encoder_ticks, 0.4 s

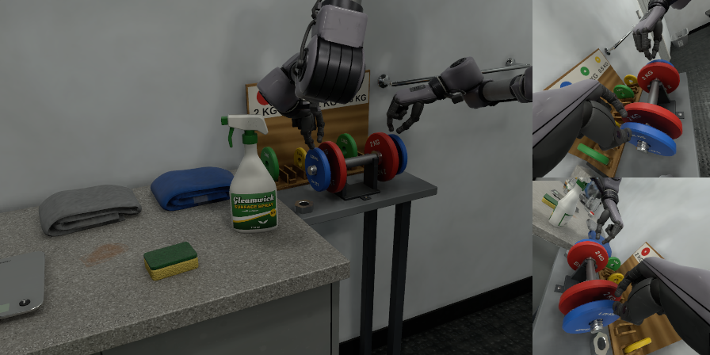R joints -15 -2 89 -121 60 82, 347 -26 161, 22 28 -93, 31 89 34, 0, tips 15 37 122, 22 59 123, 5 44 71, -11 40 64, -27 38 57. L joints -29 18 117 53 -50 -48, 312 224 161, 13 -20 -97, -73 65 -23, 10, tips 15 -29 123, 22 -64 124, 5 -45 64, -12 -42 57, -28 -40 52. Torso joints 775. Base. Camera -819 595 529, 91 -19 -36, -22 -97 -5
1879,2025,3060,673,2732,2983,0,15,37,122,22,59,123,5,44,71,-11,40,64,-27,38,57,1723,2247,3379,2653,1477,1503,10,15,-29,123,22,-64,124,5,-45,64,-12,-42,57,-28,-40,52,775,0,0,2048

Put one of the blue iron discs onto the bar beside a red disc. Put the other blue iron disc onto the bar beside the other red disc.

1811,2056,3102,693,2589,3315,11,15,28,124,22,65,125,5,44,74,-11,40,66,-27,37,59,1718,2174,3407,2348,1410,2017,10,15,-28,124,22,-63,125,5,-43,74,-12,-41,65,-28,-39,58,775,0,0,2048
